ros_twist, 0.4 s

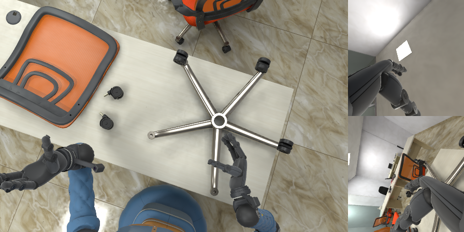R 536 -63 354, 39 91 12, 85 -31 -42, 96, tips 17 -13 122, 29 106 124, 6 107 125, -18 107 121. L 352 372 673, 35 14 92, 90 -31 -30, 96, tips 17 13 122, 29 -106 123, 6 -107 125, -18 -107 121. Camera 458 68 1300, 14 5 -99, 32 -95 0

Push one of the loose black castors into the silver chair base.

right_twist: {linear: {x: 0.000, y: 0.000, z: 0.000}, angular: {x: 0.00, y: 0.00, z: 0.00}}
right_gripper: {position: 0.096}
right_thumb: {thumb_x: 0.000, thumb_y: 0.000, thumb_z: 0.000}
right_index: {index_x: 0.000, index_y: 0.000, index_z: 0.000}
right_middle: {middle_x: 0.000, middle_y: 0.000, middle_z: 0.000}
right_ring: {ring_x: 0.000, ring_y: 0.000, ring_z: 0.000}
left_twist: {linear: {x: 0.214, y: -0.122, z: -0.028}, angular: {x: 0.97, y: 0.68, z: 0.01}}
left_gripper: {position: 0.096}
left_thumb: {thumb_x: 0.000, thumb_y: 0.000, thumb_z: 0.000}
left_index: {index_x: 0.000, index_y: 0.000, index_z: 0.000}
left_middle: {middle_x: 0.000, middle_y: 0.000, middle_z: 0.000}
left_ring: {ring_x: 0.000, ring_y: 0.000, ring_z: 0.000}
